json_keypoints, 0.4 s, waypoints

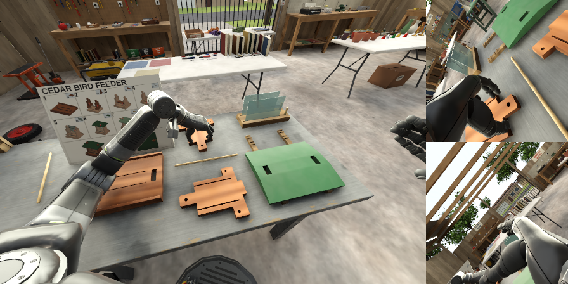R 388 -271 282, 18 98 11, 96 -20 19, 96, tips 15 -12 123, 21 106 124, 4 106 125, -13 107 122, -28 104 102. L 529 205 52, 15 9 -98, -50 86 0, 56, tips 15 -11 124, 24 -82 125, 6 -82 125, -10 -40 66, -22 -39 59. Base. Head 16 40. Camera 123 22 480, 67 21 -71, 27 -96 -3
{"right": {"points": [366.7, -388.8, 269.1, 332.5, -260.0, 271.2, 444.0, -282.9, 293.1], "thumb": [14.9, -11.9, 123.1], "index": [21.1, 105.6, 124.2], "middle": [3.9, 106.2, 125.3], "ring": [-12.6, 106.7, 121.6], "little": [-28.2, 104.4, 102.2]}, "left": {"points": [511.2, 193.9, 170.5, 510.2, 237.4, 52.4, 548.4, 171.6, 52.3], "thumb": [14.9, -11.2, 124.3], "index": [23.7, -82.2, 125.2], "middle": [6.0, -82.4, 125.3], "ring": [-9.6, -40.5, 65.9], "little": [-21.5, -39.0, 59.4]}, "base": [0.0, 0.0, 0.000], "head": [0.273, 0.695]}

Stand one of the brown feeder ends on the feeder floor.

{"right": {"points": [366.4, -388.9, 269.0, 332.1, -260.1, 271.1, 443.7, -283.0, 293.1]}, "left": {"points": [510.8, 193.7, 133.6, 509.6, 236.4, 15.2, 548.3, 171.1, 15.6], "thumb": [15.0, -11.1, 124.3], "index": [23.7, -81.9, 125.3], "middle": [6.0, -82.5, 125.3], "ring": [-9.6, -40.5, 65.8], "little": [-21.3, -39.0, 59.4]}, "base": [-0.2, -0.2, 0.000]}
